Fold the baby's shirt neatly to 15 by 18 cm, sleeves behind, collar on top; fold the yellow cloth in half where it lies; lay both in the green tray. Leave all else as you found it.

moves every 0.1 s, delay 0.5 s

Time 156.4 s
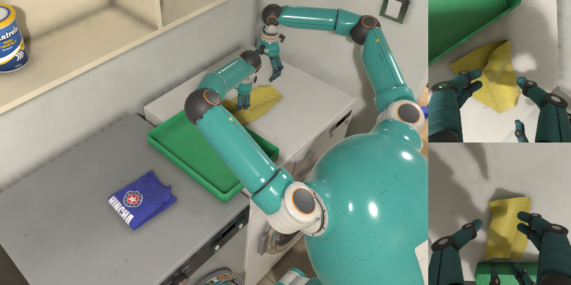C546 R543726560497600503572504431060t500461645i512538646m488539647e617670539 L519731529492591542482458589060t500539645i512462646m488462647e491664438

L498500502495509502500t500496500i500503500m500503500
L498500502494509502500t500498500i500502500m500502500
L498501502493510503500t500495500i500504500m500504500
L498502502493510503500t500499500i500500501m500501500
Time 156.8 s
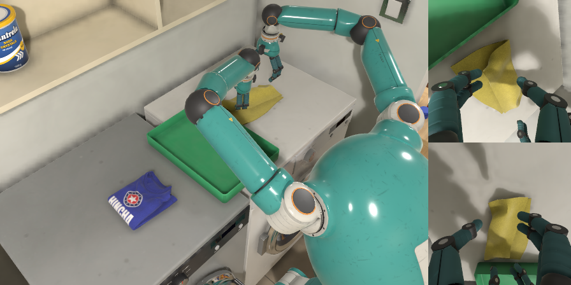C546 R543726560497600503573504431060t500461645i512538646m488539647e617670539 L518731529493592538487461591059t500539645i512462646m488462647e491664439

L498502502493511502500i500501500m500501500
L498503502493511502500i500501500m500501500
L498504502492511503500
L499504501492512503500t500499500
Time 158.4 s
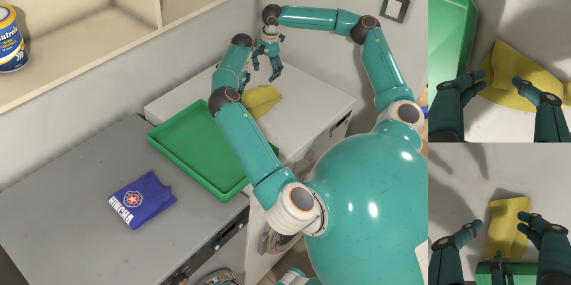C546 R543726560497600503572504431060t500461645i512538646m488539647e617671539 L516737531494600502549501587043t500530646i512469646m488470646e505677456

L500500500
hold
hold
L500502500
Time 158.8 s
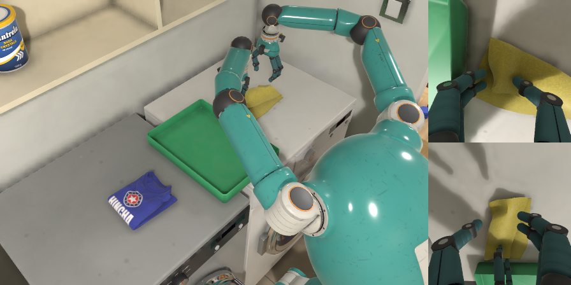C546 R543726560497600503573504431060t500461645i512538646m488539647e617671539 L516743530495600495558507581044t500531646i512470646m488470646e508681459

L500503500
L500503500
L500503500t500497500i500503500m500503500
Lt500496499i500502500m500502500
L500501501t500497500i500503500m500503500
Lt500498500i500501500m500501500
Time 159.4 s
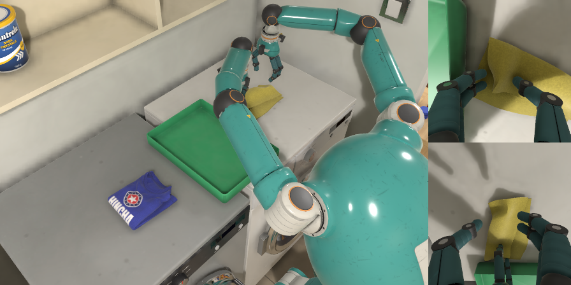C546 R543726560497600503573504431060t500461645i512538646m488539647e617671539 L516743531494600495558507581044t500531646i512470646m488470646e508681459

L501500501t500495499i500504499m500504499
L501500501t500496500i500504500m500505500
L501500501t500496500i500504500
L501500501t500497501i500504501m500504501
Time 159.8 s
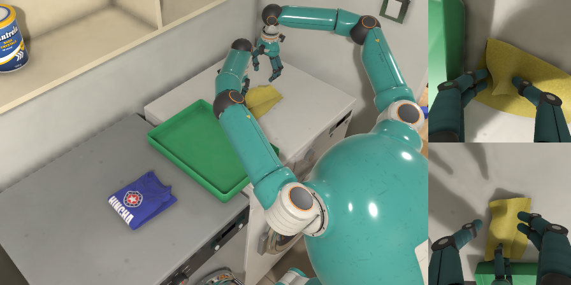C546 R543726560497600503572504431060t500461645i512538646m488539647e617671539 L516744531495600495558507581041t500530645i512472646m488471646e508682459

L501500501t500496500i500504500m500504500
L501500501t500495500i500504500m500505500
L501500501t500495500i500505500m500505500
L501500501t500495500m500505500
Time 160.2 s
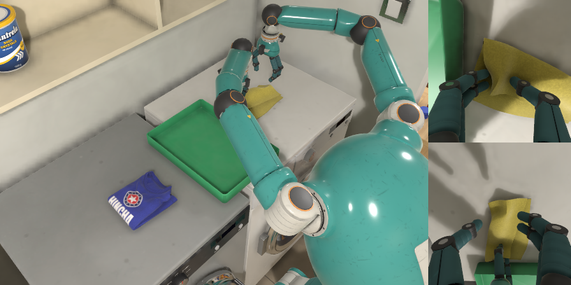C546 R543726560497600503572504431060t500461645i512538646m488539647e617671539 L517744531495600495558507581033t500525645i512475646m488475646e509682460

L501500501t500495500i500505500m500505500
L501500501t500495500i500505500m500505500
L500500501t500495500i500505500m500505500
L500500502t500495500i500505500m500505500
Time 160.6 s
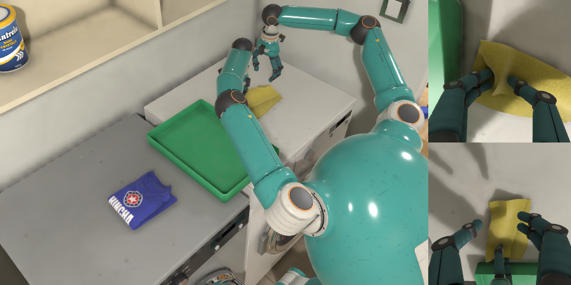C546 R543726560497600503572504431060t500461645i512538646m488539647e617671539 L517744531495600495558507581026t500522645i512479646m488479647e509682460

Lt500495500i500505500m500505500
Lt500495500i500505500m500505500
Lt500494500i500506500m500506500
Lt500494499i500506499m500507499
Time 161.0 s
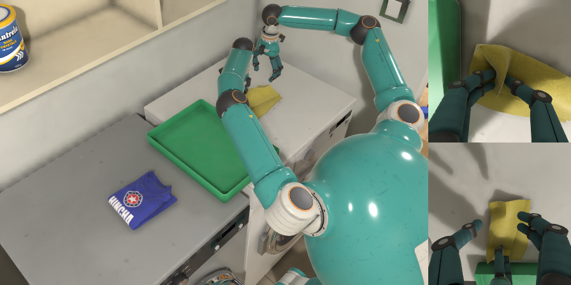C546 R543726560497600503572504431060t500461645i512538646m488539647e617671539 L517744532494600495558507581014t500516645i512484647m488485647e510683461

Lt500498499i500508499m500508499
Li500509498m500506498
Lt500494498i500505498
L501500500t500488495i500507496m500507496
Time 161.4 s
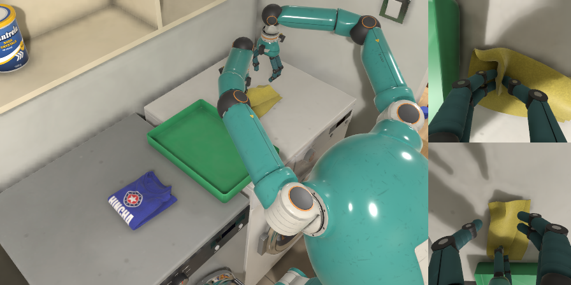C546 R543726560497600503573504431060t500461645i512538646m488539647e617671539 L517744532495600495558507581005t500512646i512489647m488489647e511683461

Lt500484494i500510495m500510495
Lt500484493m500511495
hold
L500499500
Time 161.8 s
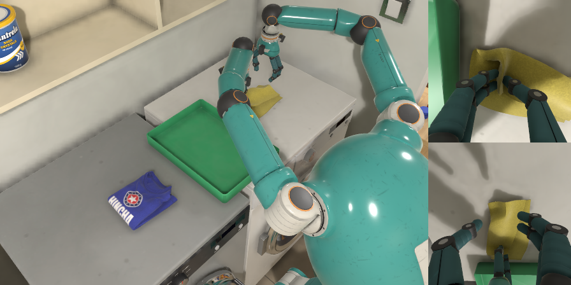C546 R543726560497600503573504431060t500461645i512538646m488539647e617671539 L517744532494600495558507581004t500513647i512491648m488492648e511683461

L501497499i500512495
L502494499
L502492498
L502493497
L503494496
L504494495
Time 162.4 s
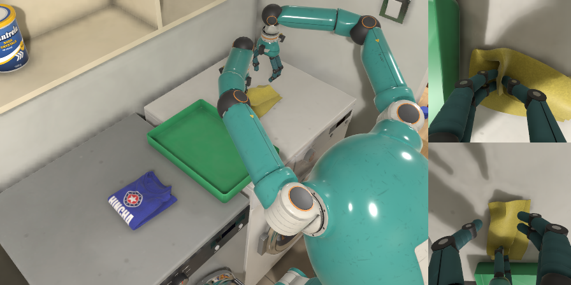C546 R543726560497600503572504431060t500461645i512538646m488539647e617671539 L518744532494600495558507581003t500511647i512490648m488492647e511683461

L506494494
L506495492
L506497491
L507499492
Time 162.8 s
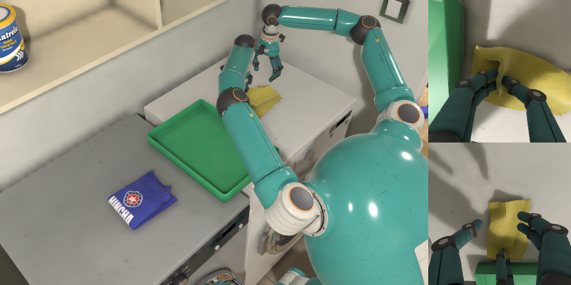C546 R543726560497600503572504431060t500461645i512538646m488539647e617671539 L519741531494600495558507581003t500511647i512490648m488492647e510681460

L506500493
L506501493
L505502493
L504503494
